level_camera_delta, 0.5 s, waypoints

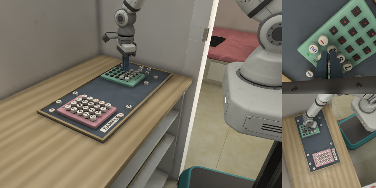R -52 409 914, 1 100 0, -42 1 91, 4. Base. Camera 482, 2 51 86, 100 -4 0

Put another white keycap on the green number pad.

R583498594506431494526
